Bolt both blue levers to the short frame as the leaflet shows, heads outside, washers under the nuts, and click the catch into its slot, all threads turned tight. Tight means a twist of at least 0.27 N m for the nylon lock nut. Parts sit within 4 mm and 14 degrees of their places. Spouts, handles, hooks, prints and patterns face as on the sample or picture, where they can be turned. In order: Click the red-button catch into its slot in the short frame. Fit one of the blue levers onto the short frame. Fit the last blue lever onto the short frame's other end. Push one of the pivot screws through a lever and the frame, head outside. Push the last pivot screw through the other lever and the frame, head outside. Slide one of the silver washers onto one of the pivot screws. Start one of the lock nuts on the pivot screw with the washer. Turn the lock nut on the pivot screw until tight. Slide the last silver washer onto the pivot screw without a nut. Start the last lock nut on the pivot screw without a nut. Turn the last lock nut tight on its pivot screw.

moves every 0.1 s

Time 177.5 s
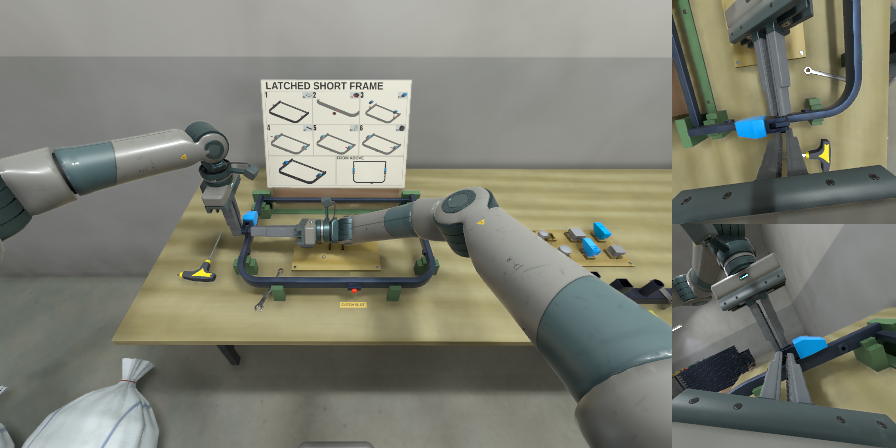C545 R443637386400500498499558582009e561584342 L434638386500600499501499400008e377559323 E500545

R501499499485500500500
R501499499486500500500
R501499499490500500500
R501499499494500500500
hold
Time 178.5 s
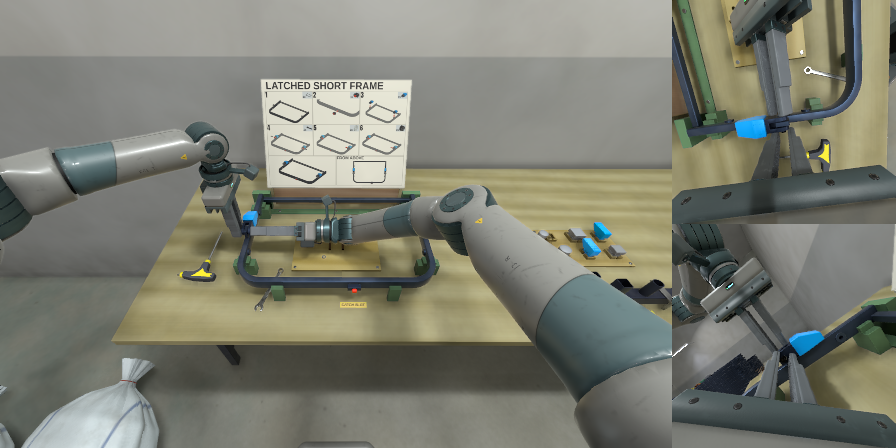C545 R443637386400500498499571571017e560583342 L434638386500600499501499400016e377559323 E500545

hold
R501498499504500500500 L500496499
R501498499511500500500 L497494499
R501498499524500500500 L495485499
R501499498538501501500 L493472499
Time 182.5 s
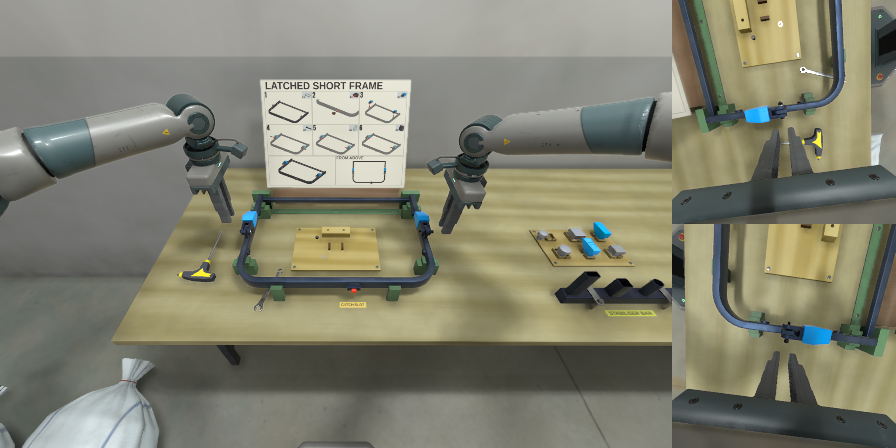C545 R574634387499600500500500600017e624533325 L430625386500600499501499400016e374553322 E500545

R500500499
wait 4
R499499499
hold
hold
hold
R496502499 L511502498500502500500
R493505499 L524505496500503500500
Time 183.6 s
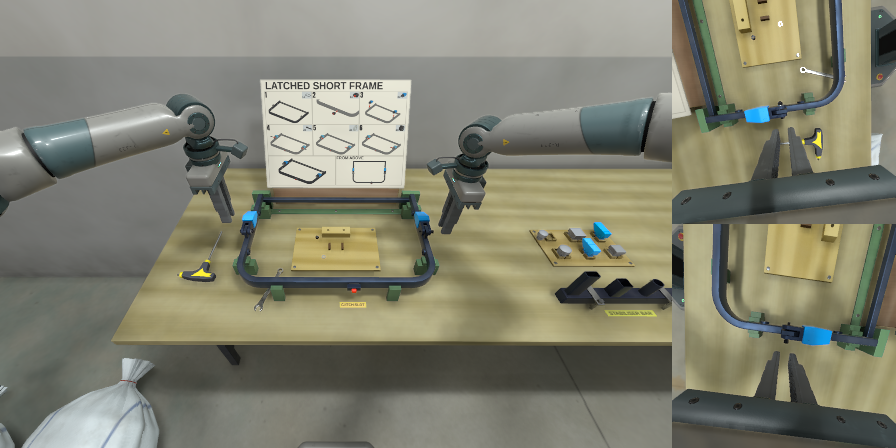C545 R574634387500600500500500600017e624534326 L430625386500600499501499400016e375553322 E500545

R488508499500499500500 L541509494500506500500
R487509499 L552510493501507500500
R488508499501499500500 L561507493501508500500
R491505499 L564503492501509500500
R494502499 L565500492500509500500e544501525
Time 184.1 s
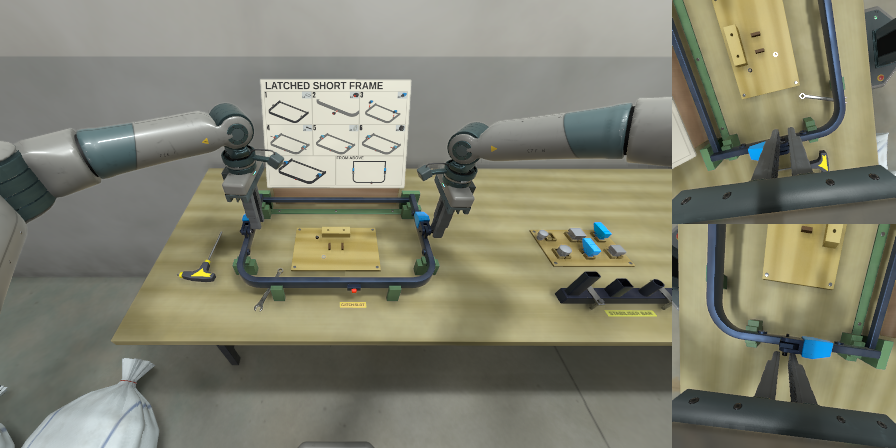C545 R569638387500600500499500600017e621535328 L452628384500600500491500400016e386555330 E500545

R497500499500500500483 L564499492500509499500e544499523
L562501492500508499500
L559504492500508499500
L551516493500506500500
R499498499 L542527494501505500500
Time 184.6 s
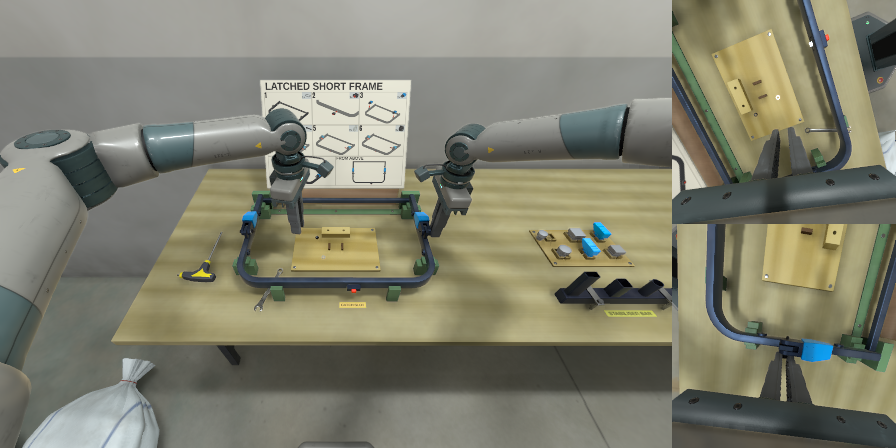C545 R568639387500600500499500600008e620536328 L478630381500600500479500402016e404556339 E500545

R498498499 L534537495
L529541495501502499500
L524537497
L518530497500501499500
L511517498
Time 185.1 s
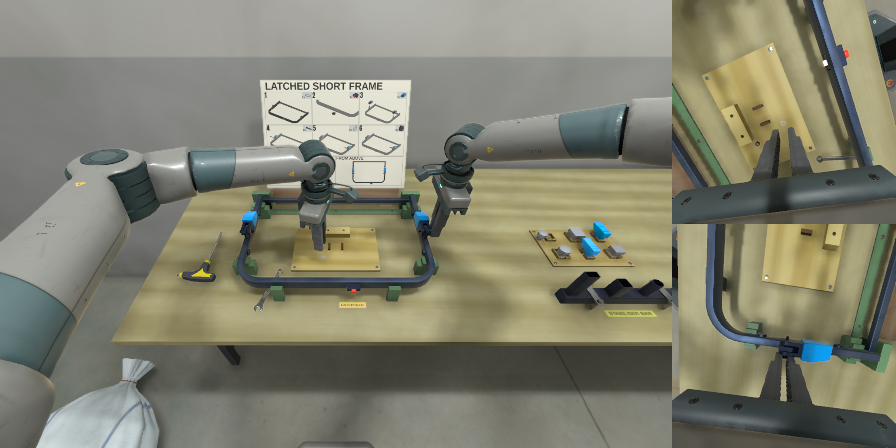C545 R568639387500600500499500600008e620535328 L490646380500600500476500403016e415566342 E500545

hold
hold
hold
hold
R499499499
R498499499 L499499499
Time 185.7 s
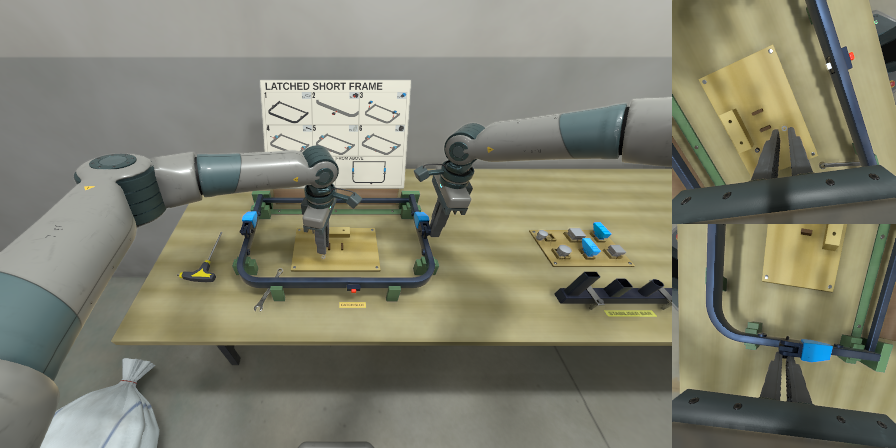C545 R568639387500600500499500600008e620535329 L492648380500600500475500403016e416567342 E500545

L498499499
hold
hold
hold
L499503499
L499507499
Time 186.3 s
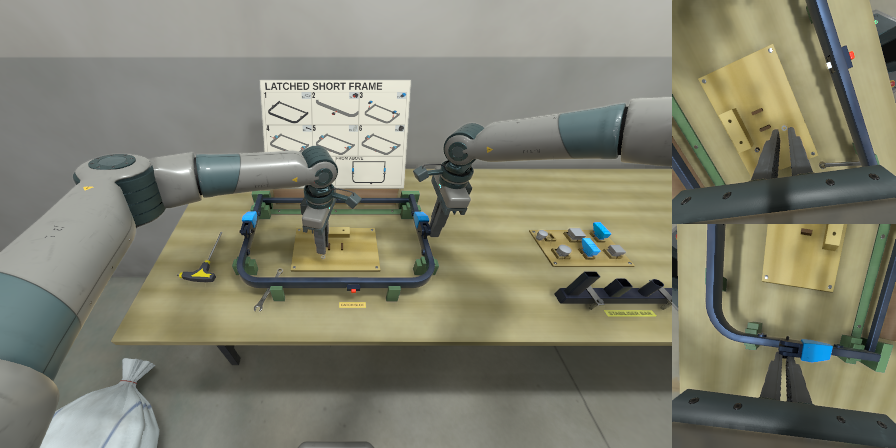C545 R567639387500600500499500600008e620535329 L491649380500600500475500403016e416567342 E500545

L500514499
L500518499500501501500
L499519499
L499516499
L499511499
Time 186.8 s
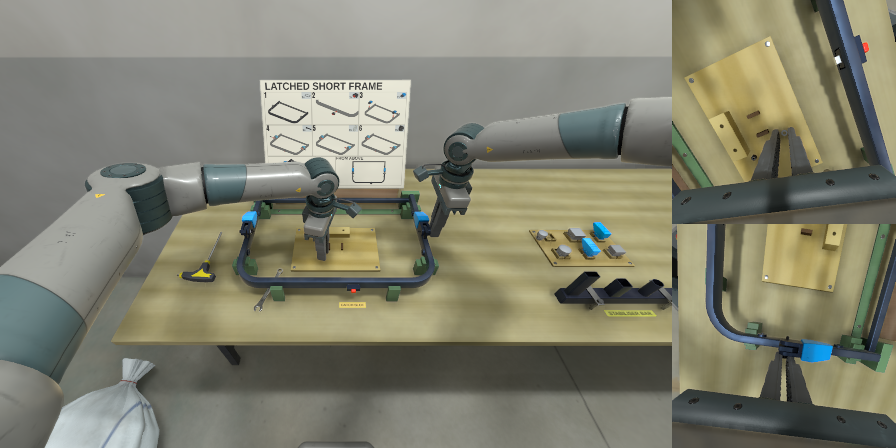C545 R567639387500600500499500600008e620535329 L491656380499600500475500403016e417571341 E500545

L499506499
L499502499
hold
L499499499500500500494
hold
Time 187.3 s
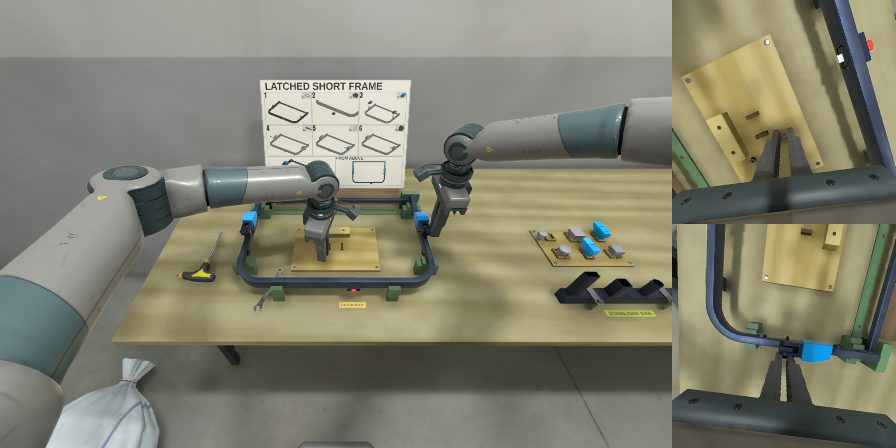C545 R567639387500600500499500600008e620535329 L491657380499600500475500403010e418572341 E500545

hold
L499499499500500500497
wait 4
L500494499
L500488499501499499500
L503480500502498497500
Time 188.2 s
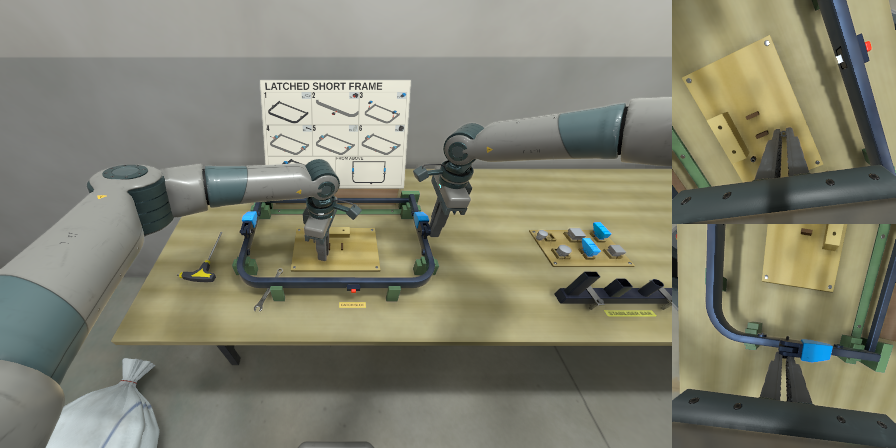C545 R567639387500600500499500600008e620535329 L492656380499600500475500403010e418571341 E500545

L506476500503496493500
L514476502506492487500
L520479504508488482500
L525482505510486478500
L527484506511485477500
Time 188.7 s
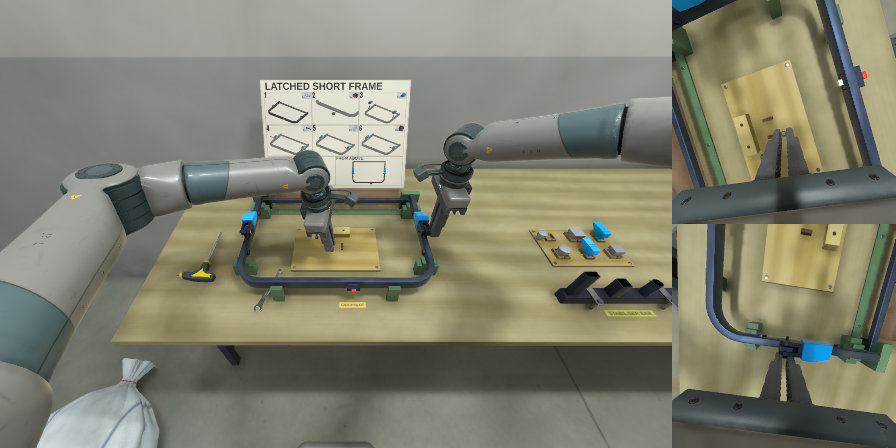C545 R567639387500600500499500600008e620535329 L498647381517598510488512401010e409571339 E500545

L527485506511484476500
L528484506511484475500
L527484506511484475500
L527482506512484475500
L527481506512484475500
